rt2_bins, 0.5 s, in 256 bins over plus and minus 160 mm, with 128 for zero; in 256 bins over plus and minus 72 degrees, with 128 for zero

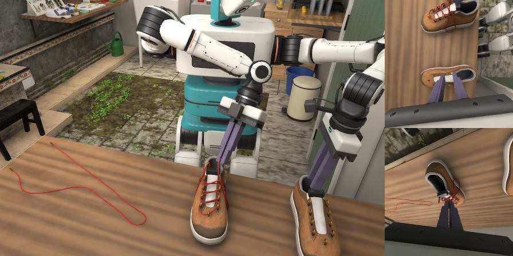R 446 31 161, 45 -29 -85, 58 81 3, 4. L 507 268 170, 0 -14 -99, -100 -1 0, 24. Base. Camera 1118 31 695, -83 -11 -54, -14 99 1

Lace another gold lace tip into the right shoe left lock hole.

0 123 120 122 125 126 131 254 128 128 128 128 128 128 206 128 128 128
